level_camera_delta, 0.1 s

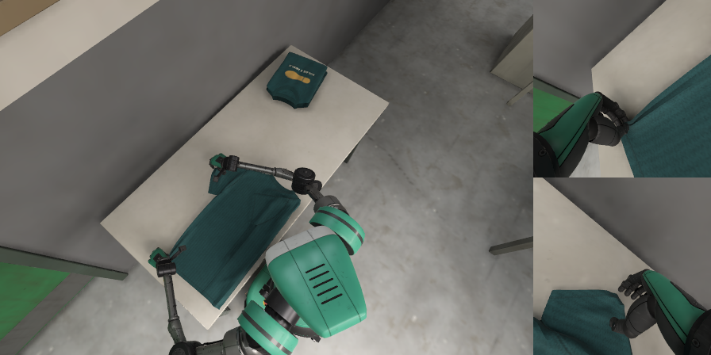R -247 1387 641, -3 100 2, -78 -4 62, 52, tips 14 14 124, 22 81 127, 4 80 126, -13 80 122, -28 82 109. L -473 1420 196, 0 100 -1, 78 0 -62, 0, tips 17 -45 122, 21 -58 125, 5 -55 125, -13 -51 121, -28 -53 109. Base. Camera 2248, 0 92 40, 100 0 0

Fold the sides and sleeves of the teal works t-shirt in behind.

R501502500500500500501t501500501i500499499m500501500r500502500l500501499 L500500500t503474486i499519492m500508496r500500500l500500500 B500500500
